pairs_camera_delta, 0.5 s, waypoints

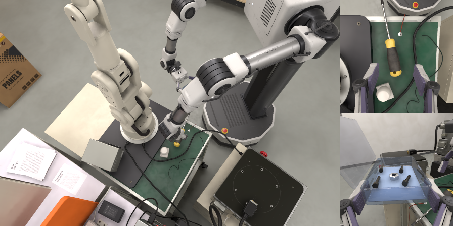R 114 -119 1160, 57 73 -37, -82 53 -21, 87. L 46 101 1123, 23 17 96, 82 49 -29, 60. Camera 1174, -5 -43 -90

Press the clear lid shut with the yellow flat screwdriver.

R: position x=+0 y=+0 z=+0 rotation rx=-0.1 ry=+0.1 rz=-0.1 grip=-17 | L: position x=-7 y=+29 z=+28 rotation rx=+5.2 ry=-3.4 rz=-12.7
